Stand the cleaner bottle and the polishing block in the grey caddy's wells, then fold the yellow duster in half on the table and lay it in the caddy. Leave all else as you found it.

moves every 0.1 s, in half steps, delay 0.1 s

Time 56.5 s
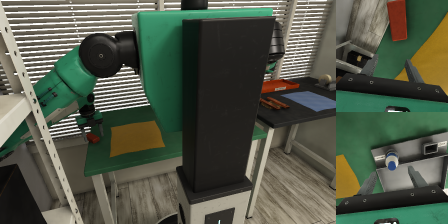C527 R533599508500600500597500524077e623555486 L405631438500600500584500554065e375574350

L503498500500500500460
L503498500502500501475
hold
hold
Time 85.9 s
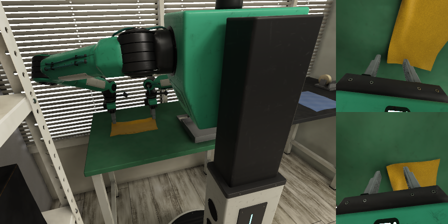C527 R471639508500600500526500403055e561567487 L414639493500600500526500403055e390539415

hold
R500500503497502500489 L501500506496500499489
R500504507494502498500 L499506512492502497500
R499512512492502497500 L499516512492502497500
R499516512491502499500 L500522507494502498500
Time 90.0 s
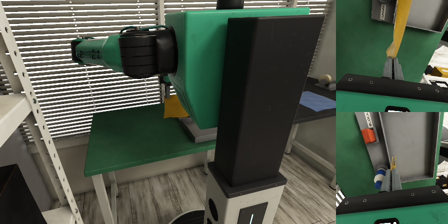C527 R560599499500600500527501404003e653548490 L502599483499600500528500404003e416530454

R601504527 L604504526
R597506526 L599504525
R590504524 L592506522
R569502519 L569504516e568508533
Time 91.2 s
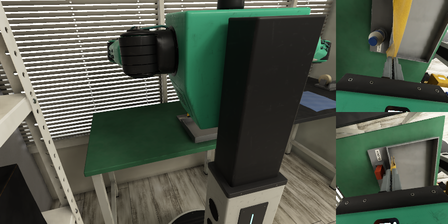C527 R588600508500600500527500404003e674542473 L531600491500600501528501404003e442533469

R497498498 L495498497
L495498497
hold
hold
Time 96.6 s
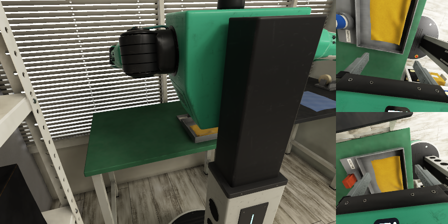C527 R601602476500600499527499404110e690535452 L534602457500600500528500404110e443539469

hold
hold
hold
hold
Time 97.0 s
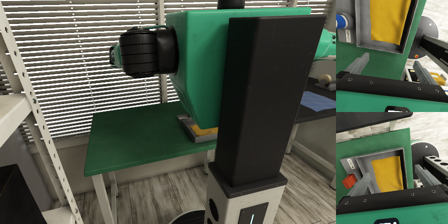C527 R601602476500600499527499404110e690535452 L534602457500600500528500404110e443539469

done
